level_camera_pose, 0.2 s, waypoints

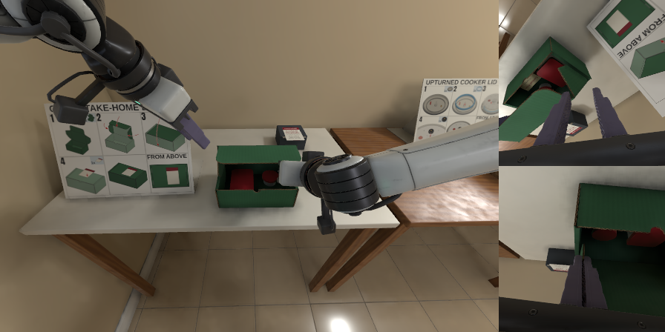R 125 312 358, 0 60 80, -100 -4 3, 2. L -124 201 340, 18 84 51, -82 -16 55, 37. Base. Head 3 40. Camera 443, 0 64 76, 100 0 0
R531578340500560580400496503002 L469550335518584551418484555037 B500500500 E500500

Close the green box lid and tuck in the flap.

R531578340500561579400496503000 L476548337518592536438483576051 E499500
